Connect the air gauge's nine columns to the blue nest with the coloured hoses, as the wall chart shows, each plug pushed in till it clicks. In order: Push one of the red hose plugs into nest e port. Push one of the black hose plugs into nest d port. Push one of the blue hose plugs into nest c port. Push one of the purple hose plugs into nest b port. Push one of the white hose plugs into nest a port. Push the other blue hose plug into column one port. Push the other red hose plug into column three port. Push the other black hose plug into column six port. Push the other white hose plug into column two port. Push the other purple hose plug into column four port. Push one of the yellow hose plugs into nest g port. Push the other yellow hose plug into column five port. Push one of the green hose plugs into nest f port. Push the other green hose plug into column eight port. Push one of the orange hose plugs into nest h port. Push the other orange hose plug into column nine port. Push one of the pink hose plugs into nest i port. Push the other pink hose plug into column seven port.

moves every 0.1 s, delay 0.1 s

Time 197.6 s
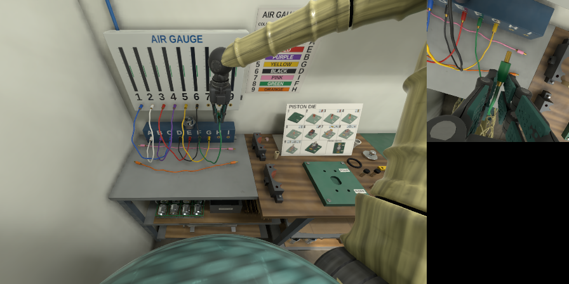C545 R504598394500600505600500502013e596489330

R506512543501502500500e490514517
R502516536e489515518
R500515526
R499511516
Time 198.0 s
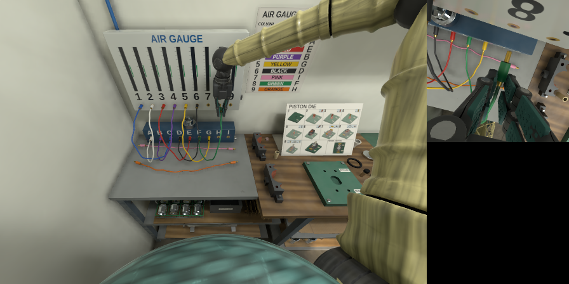C545 R507603410500600505600500500013e593496337

R499506507
hold
hold
hold
hold
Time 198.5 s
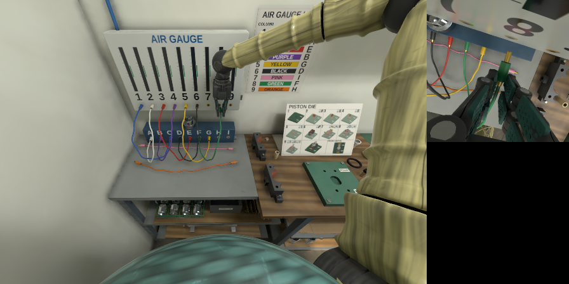C545 R507605413500600506600500500013e591498340

R498498504
R496497508499500500500
R496499508
R498501507
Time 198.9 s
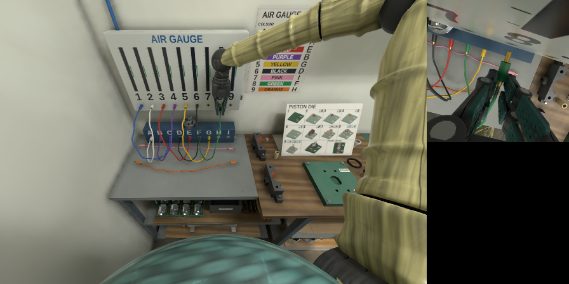C545 R506604416500600505600500500013e590498340

R500502506
R501502506
R500501506
R499500506
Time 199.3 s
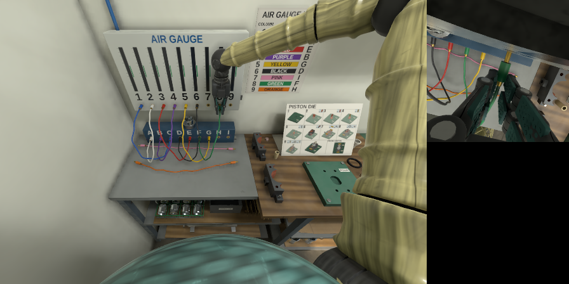C545 R506605418500600504600500500013e588499342

R499501505
hold
R500500502
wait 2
R499499506504500500500e500500500
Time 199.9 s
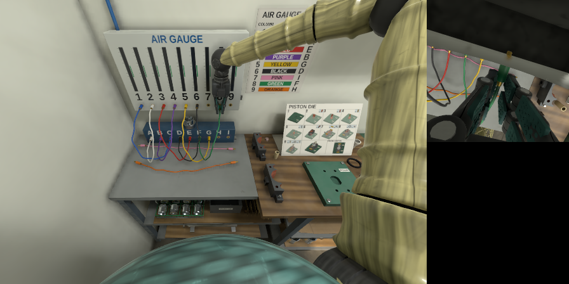C545 R506605419500600504600500500013e588500343

R499499511506500500500e499499499
R499498512505500500500e498499500
R499498515
R499499513
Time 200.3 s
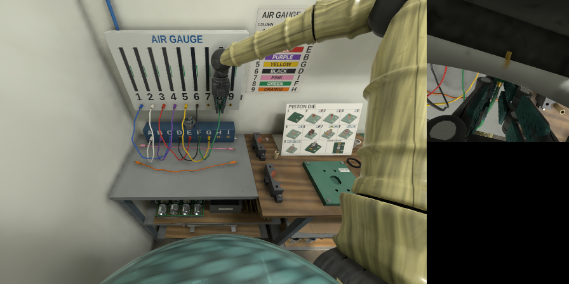C545 R506605422500600508600500500014e588500343

hold
R500499504
R500499502
R499499501
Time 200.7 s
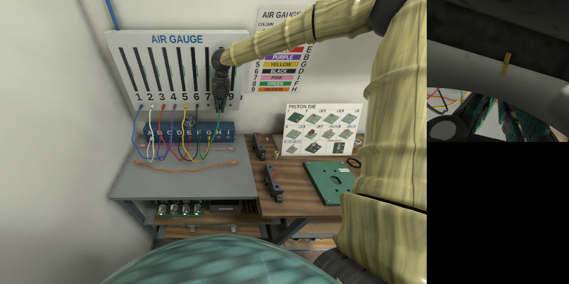C545 R506605422500599510600500500013e588500342

hold
hold
R499499500
R499499499500500500514
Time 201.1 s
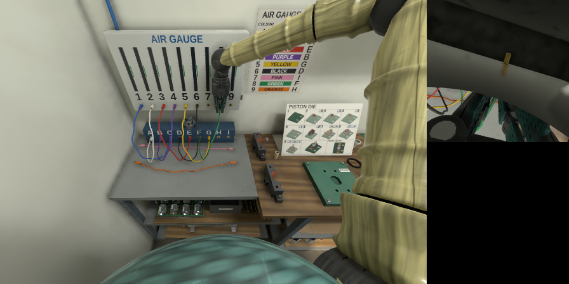C545 R506605422500599510600500500013e587499342

hold
hold
hold
R500500499
R500500499
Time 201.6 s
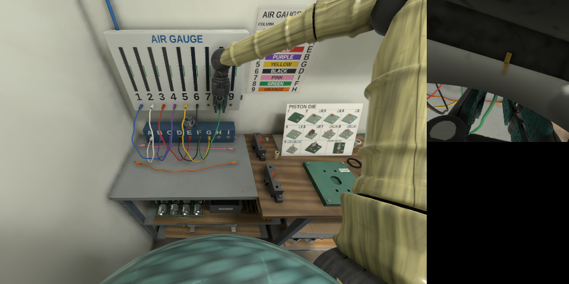C545 R506605422500599510600500500028e588499342

hold
hold
R502485490496503500503
R504472482493508500506e508490489
R508473482494513500500
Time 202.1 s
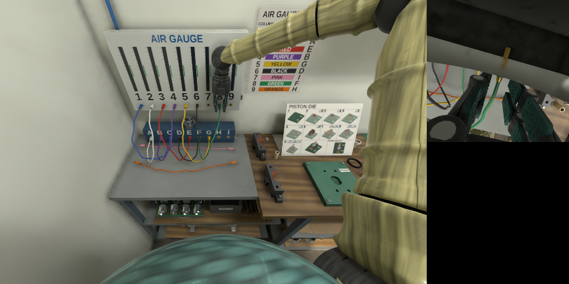C545 R507601419500600507600500496032e588498340

R511485487496517500503
R511494492498519500500
R511498494499519500504e504492492
R511499494499519500500e504494493
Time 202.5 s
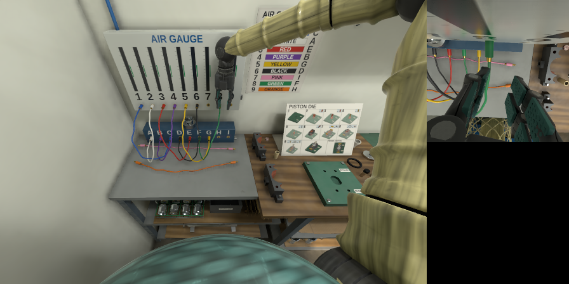C545 R511595414501600502596500472040e591493336

R512498494499519500504e503493492
R512499495499519500500e502492491
R511501495500519500503e501492492
R511504495500519500500e501492493
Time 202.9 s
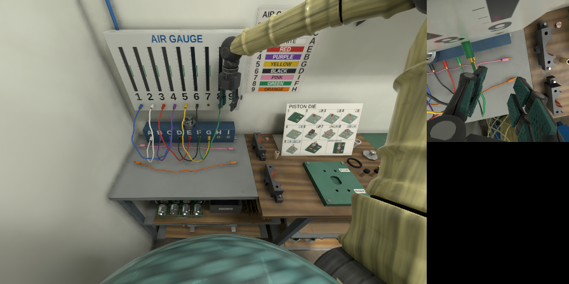C545 R516595412501600501584500446048e592490332

R512506496500519500500e500493494
R512509497500519500503e500495495
R512512497500519500505e499496496
R512517497499519500500e498497498
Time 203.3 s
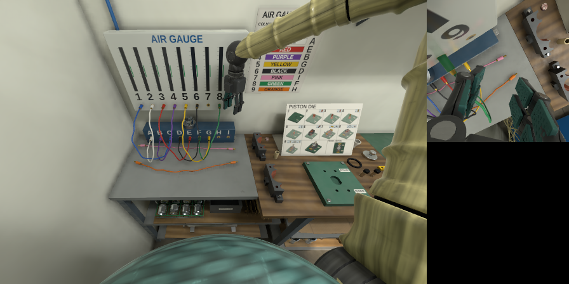C545 R521598410501600501565500424053e593487329

R513522497499519500500e497500501
R514530498500519500500e496502504
R514537499500519500500e495505508
R514545501500518500500e493510513
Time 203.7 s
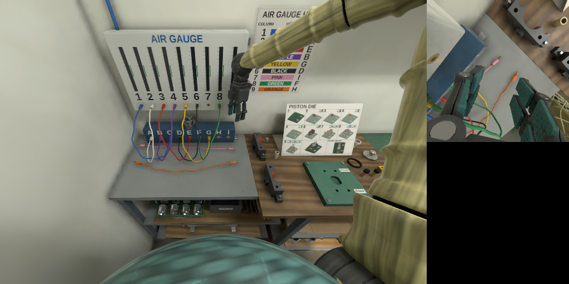C545 R527609409501600500541499409053e591487330

R514551502500518500500e491514517
R514554502500517500500e489517519
R513554502501516500500e488518520
R509552502501516500500e484519521
